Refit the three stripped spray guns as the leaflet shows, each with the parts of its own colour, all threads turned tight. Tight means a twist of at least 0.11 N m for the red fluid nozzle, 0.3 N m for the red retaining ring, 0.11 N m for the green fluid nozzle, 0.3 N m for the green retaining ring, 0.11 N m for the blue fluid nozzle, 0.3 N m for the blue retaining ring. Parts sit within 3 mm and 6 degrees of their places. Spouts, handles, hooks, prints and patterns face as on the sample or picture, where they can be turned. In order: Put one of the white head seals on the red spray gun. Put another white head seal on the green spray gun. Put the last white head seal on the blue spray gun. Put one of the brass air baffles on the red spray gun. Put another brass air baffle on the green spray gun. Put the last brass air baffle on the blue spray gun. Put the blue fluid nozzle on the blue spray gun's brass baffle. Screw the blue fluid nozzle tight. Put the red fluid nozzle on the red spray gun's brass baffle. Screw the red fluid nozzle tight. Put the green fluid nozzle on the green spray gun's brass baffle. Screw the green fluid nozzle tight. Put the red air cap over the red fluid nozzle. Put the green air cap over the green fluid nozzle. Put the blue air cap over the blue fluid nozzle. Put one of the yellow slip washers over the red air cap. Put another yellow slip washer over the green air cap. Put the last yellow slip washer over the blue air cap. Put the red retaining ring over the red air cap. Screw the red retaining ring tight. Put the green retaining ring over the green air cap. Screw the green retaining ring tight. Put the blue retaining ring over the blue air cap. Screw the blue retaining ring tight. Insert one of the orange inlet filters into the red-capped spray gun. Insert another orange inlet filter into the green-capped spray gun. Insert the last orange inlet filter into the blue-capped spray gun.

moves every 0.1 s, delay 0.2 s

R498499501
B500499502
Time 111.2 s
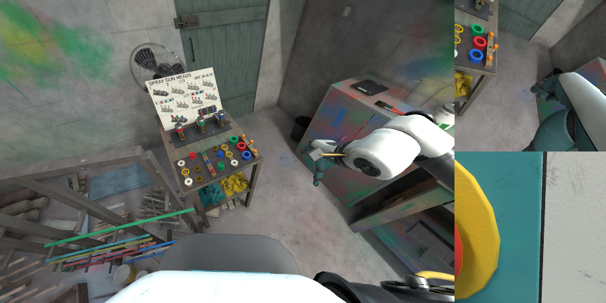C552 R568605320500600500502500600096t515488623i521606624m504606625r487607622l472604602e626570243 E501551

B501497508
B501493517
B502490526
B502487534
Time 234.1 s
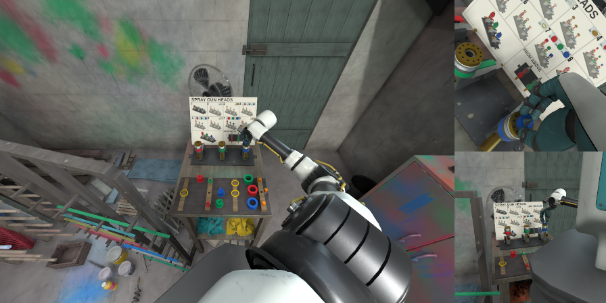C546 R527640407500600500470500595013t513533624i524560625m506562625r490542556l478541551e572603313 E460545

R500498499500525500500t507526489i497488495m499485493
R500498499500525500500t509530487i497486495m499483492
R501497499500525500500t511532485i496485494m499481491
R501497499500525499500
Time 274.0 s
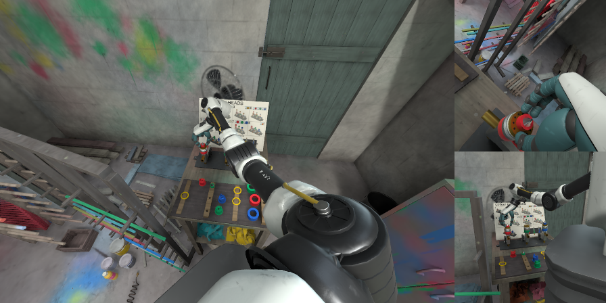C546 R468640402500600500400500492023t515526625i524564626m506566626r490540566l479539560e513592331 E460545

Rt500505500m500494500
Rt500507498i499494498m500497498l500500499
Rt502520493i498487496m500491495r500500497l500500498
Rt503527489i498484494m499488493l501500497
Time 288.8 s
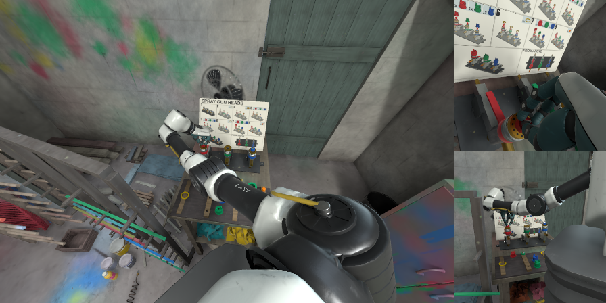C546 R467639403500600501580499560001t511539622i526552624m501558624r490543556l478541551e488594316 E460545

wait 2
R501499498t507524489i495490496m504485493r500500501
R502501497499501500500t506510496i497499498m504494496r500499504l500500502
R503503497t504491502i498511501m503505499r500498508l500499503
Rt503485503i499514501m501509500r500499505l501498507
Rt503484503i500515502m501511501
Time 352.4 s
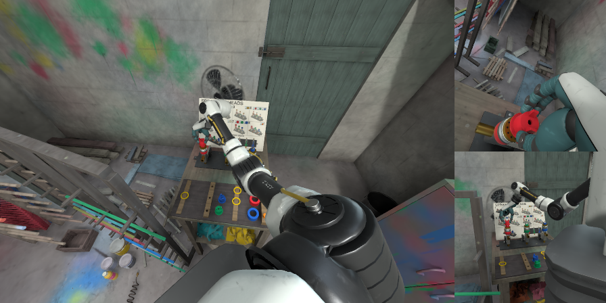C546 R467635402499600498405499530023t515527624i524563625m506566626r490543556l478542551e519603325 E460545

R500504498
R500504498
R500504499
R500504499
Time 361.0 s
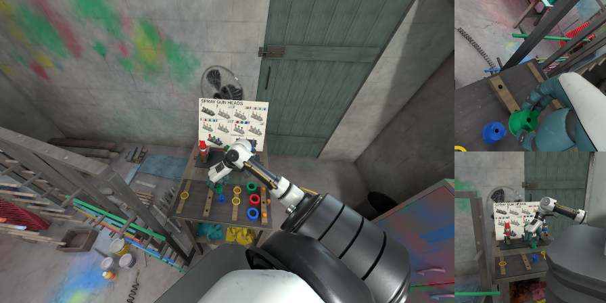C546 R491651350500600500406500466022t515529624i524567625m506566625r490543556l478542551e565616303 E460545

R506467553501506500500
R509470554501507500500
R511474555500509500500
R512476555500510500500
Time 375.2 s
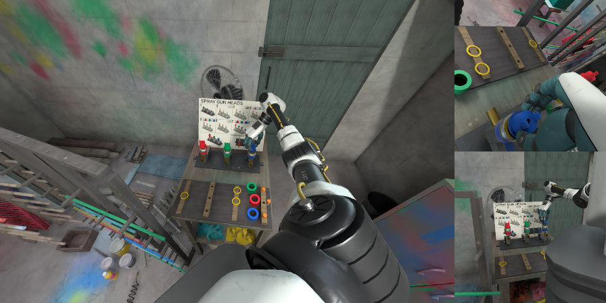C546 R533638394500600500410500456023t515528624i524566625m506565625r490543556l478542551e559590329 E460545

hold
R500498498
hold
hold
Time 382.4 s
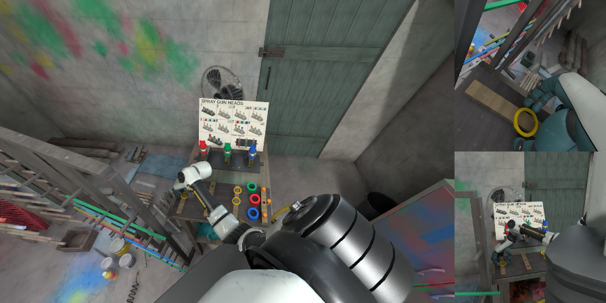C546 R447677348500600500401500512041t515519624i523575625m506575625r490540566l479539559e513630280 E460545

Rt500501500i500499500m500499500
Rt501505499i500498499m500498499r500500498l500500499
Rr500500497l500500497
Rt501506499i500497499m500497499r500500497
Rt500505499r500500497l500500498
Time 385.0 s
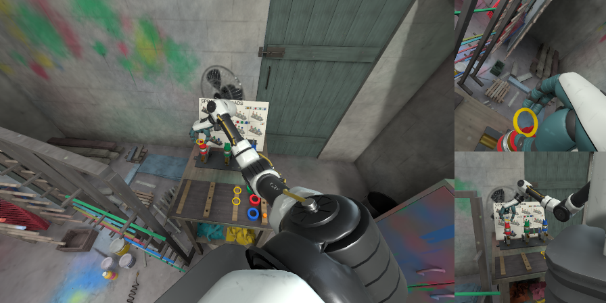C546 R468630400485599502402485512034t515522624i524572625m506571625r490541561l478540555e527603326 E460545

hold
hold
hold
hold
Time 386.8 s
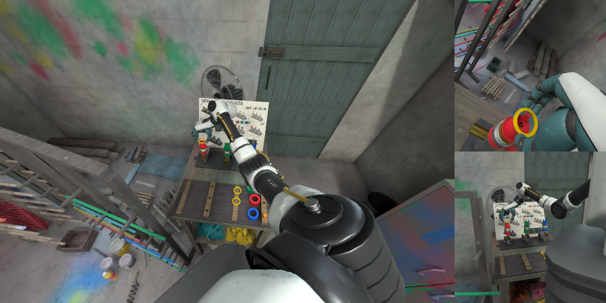C546 R468635403486599503402486512034t515522624i524572625m506571625r490541561l478540555e524602327 E460545

hold
hold
hold
R500497498
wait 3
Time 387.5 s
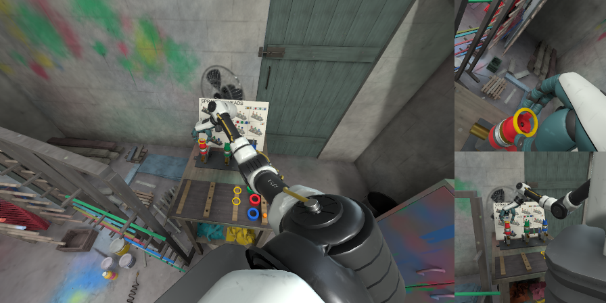C546 R468635402486599503402486512034t515522624i524572625m506571625r490541561l478540555e525602327 E460545

R500498498502500498500
R499499497504500495500
R498499496507500492500
R498500496508501491500
R499501496507501493500
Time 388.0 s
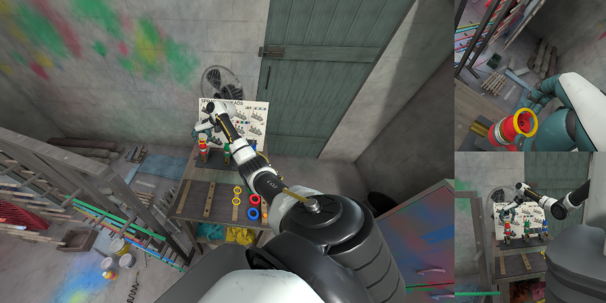C546 R467635402492599508401491511034t515522624i524572625m506571625r490541561l478540555e523604325 E460545

R500502497
R500501499501500498500
R500501500
R499501500
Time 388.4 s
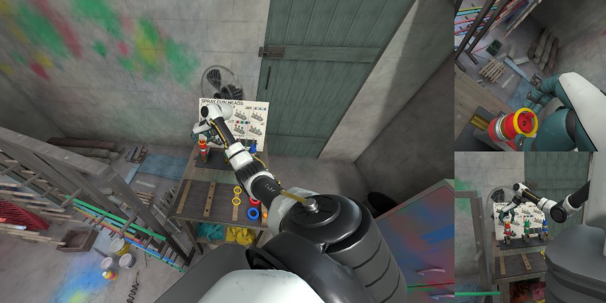C546 R468636402498599514401496512034t515522624i524572625m506571625r490541561l478540555e522606323 E460545

R500501499
R500502499499500500500
R500503499497500500500
R500504499495500500500
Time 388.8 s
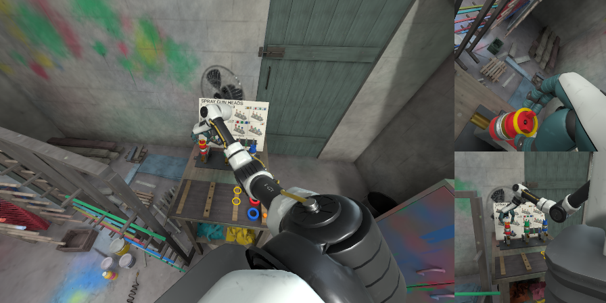C546 R468637402499599514401497512034t515522624i524572625m506571625r490541561l478540555e521605323 E460545

R499504499495500499500
R499505499495500499500
R499503499
R500501498498500500500
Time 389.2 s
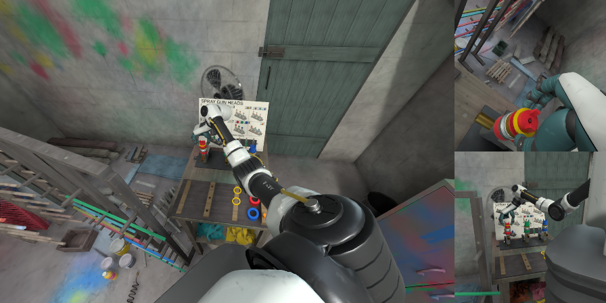C546 R468640403500600507401499512034t515522624i524572625m506571625r490541561l478540555e519603325 E460545

hold
hold
hold
Rt500504499i499498500r500500499
Rt500502500i500499500m500499500
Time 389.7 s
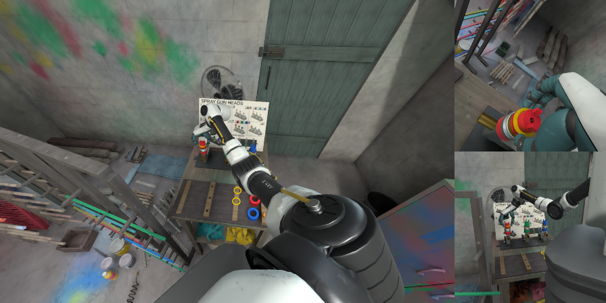C546 R468640402500600505401499512034t515522624i524572625m506571625r490541561l478540555e518602326 E460545

Rt500499500i500501500m500501500r500500501
Rt500497500i500503500m500503500r500500501
hold
Ri500501500m500502500
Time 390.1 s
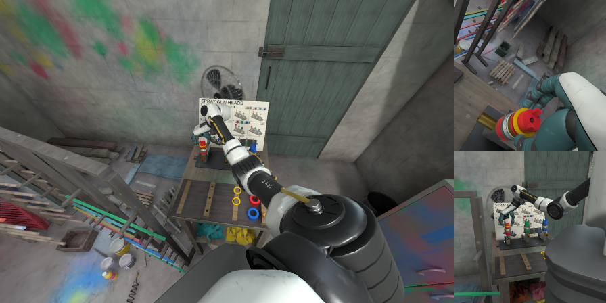C546 R468640402500600505401499512037t515521624i524573625m506572625r490541561l478540555e518602326 E460545

Rt500499500r500500502l500500502
Rm500501500l501499503
Rt500499500r500500502
Ri500501500r500500502l500499503
Rr500500502l500500502
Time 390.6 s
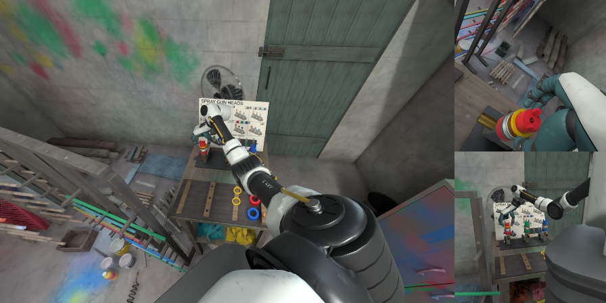C546 R468640402500600505401499512041t515519624i524575625m506575625r490541563l479539557e518602326 E460545

hold
R500493498t500499500m500501500r500499501
R500483498r500499501
R502471494
R508462488
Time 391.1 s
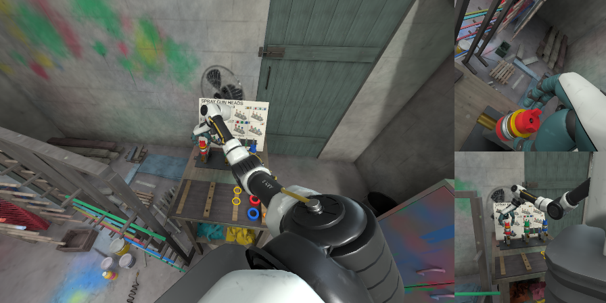C546 R468638402500600505401499512043t515518624i524576625m506576625r490540565l479539559e518602326 E460545

R518467478
R530486465
R538508455
R541521452
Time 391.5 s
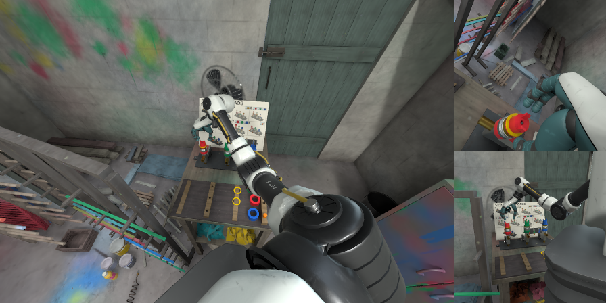C546 R474628395500600506401499512043t515518624i524576625m506576625r490540566l479539559e529606324 E460545

R540528454
R538533457498499500500
R536537460
R535539463497500500500
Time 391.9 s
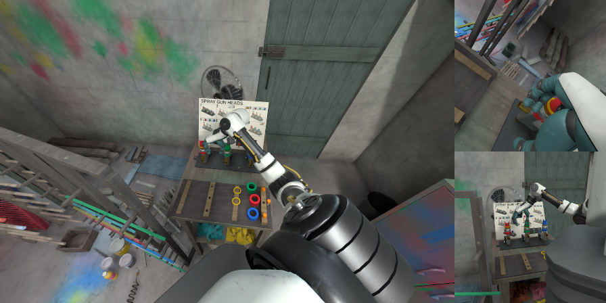C546 R489638378500600505401499512043t515518624i524576625m506576625r490540566l479539559e557612313 E460545

R535543465
R534545467498500500500
R532545469498500500500
R529543472498500500500
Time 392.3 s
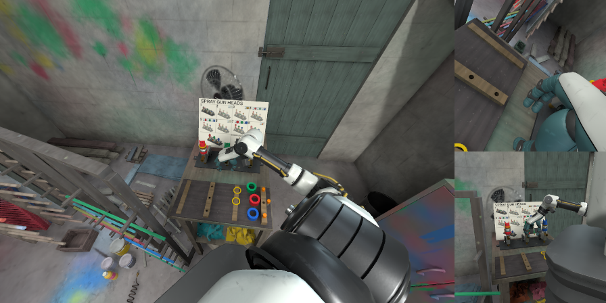C546 R503655365500600503401499512043t515518624i524576625m506576625r490540566l479539559e580605303 E460545

R524539477498500500500
R517532484
R509522490
R503511495
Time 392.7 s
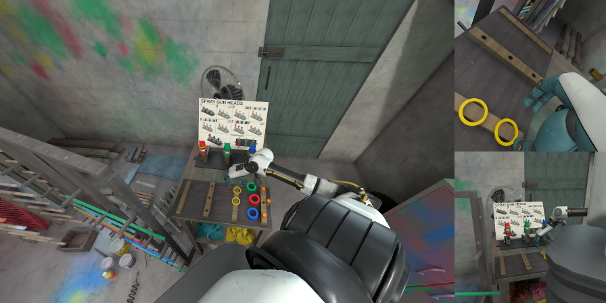C546 R513670356499600500401499512043t515518624i524576625m506576625r490540566l479539559e588602297 E460545

hold
R499499500
hold
hold
hold
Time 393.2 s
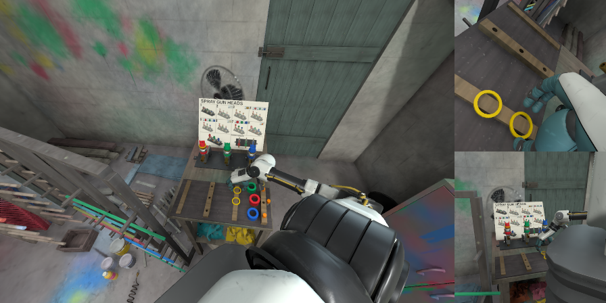C546 R514673355500600500401499512043t515518624i524576625m506576625r490540566l479539559e588604295 E460545

R498499500
R498499501
hold
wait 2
R499504500
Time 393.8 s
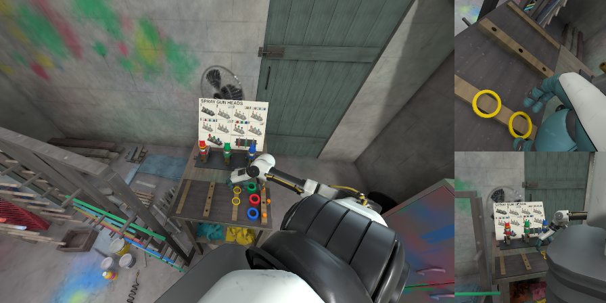C546 R514673355500600500401500512043t515518624i524576625m506576625r490540566l479539559e587604295 E460545

R499508500
R499510500
R499507500
R499504500
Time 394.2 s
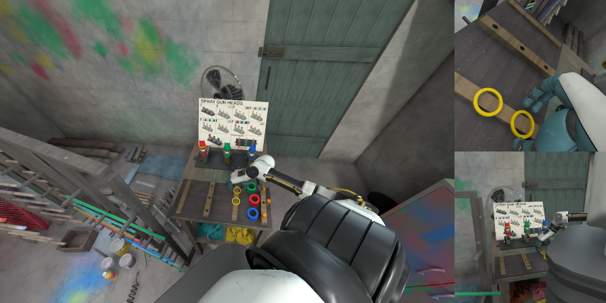C546 R514676355500600500401499512043t515518624i524576625m506576625r490540566l479539559e585607294 E460545

hold
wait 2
Rt500505500i500496500m500495500
hold
Ri500496500m500495500
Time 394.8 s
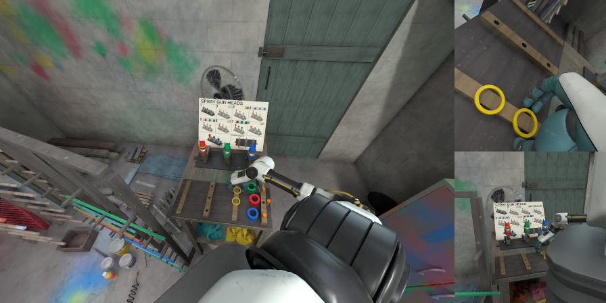C546 R514677355500600500401500512043t515518624i524576625m506576625r490540566l479539559e584608293 E460545

Rt500500501i500496500m500496500
Rt500502500i500499500m500499500
Rt501506499m500499499r500500498l500500498
Rt501508499i499498500m500498500r500500497
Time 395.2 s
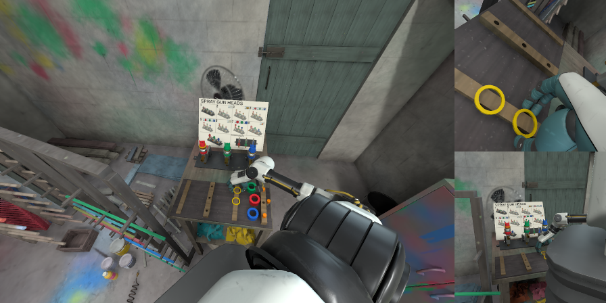C546 R514677355500600500401500512036t515520625i524571625m506570626r490540566l479539559e584608293 E460545

Rm500497499l500500497
Rt500505499m500496499r500500497
Ri500496499l501501498
Rr500501498l500501498
R499498500
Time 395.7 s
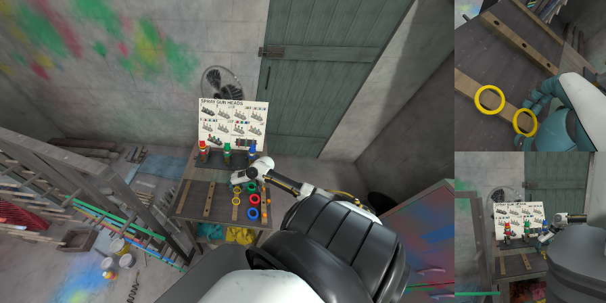C546 R514677355500600500401500512034t515522624i523572626m506571625r491540562l478540556e584608293 E460545

R497491502
R495483506500500501500
R491473512500500502500
R487465518500500503500
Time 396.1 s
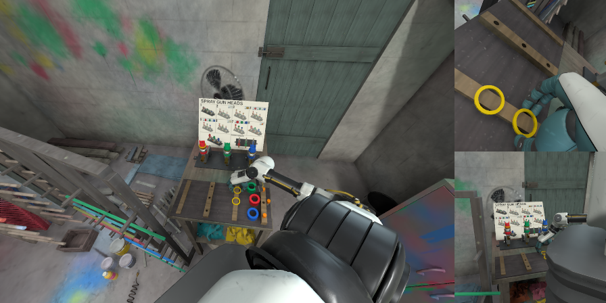C546 R513676356499600500401499512034t515521624i524571625m506570625r491541560l478540555e585607295 E460545

R483456524500500504500
R482451528501500505500
R484449533501500505500
R487449535500500504500
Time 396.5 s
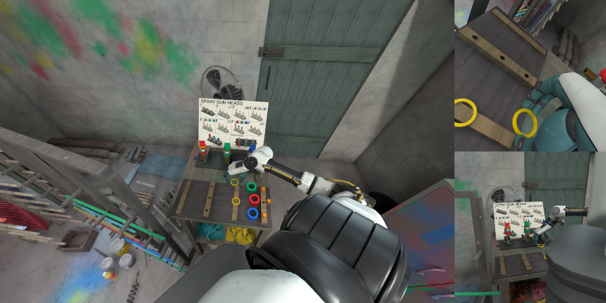C546 R508662364495600500401495512034t515521624i524571625m506570625r491541560l478540554e585600303 E460545

R490450538500500503500
R494451540501500503500
R497453542501500503500
R498455543501500503500
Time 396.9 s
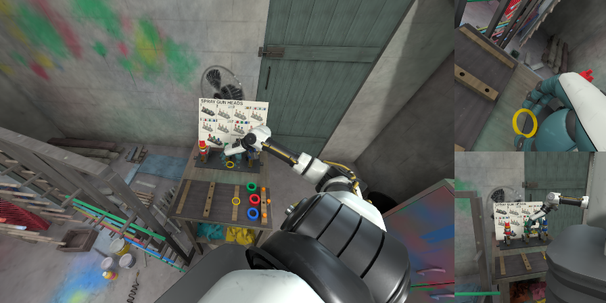C546 R503642378490599501401490512034t515521624i524571625m506570625r491541560l478540554e579596314 E460545

R497466542500500503500
R496481537500500502500
R495500523
R495514509
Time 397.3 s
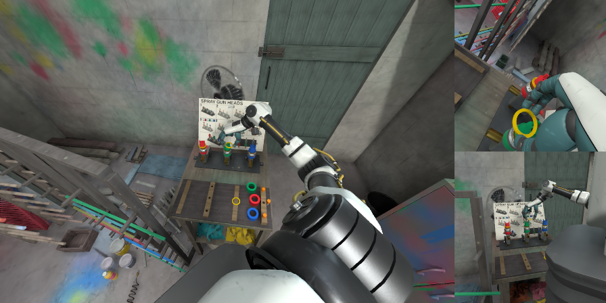C546 R503628394485599501402485512034t515521624i524571625m506570625r491541560l478540554e565596323 E460545

R497514500
R499505498
hold
hold
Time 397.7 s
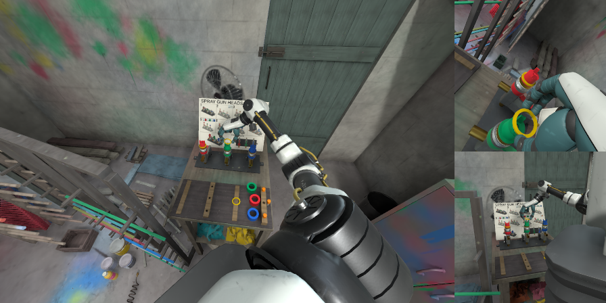C546 R501632399485599501402485512034t515521624i524571625m506570625r491541560l478540554e560599324 E460545

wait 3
R500498498
hold
hold
R500499498
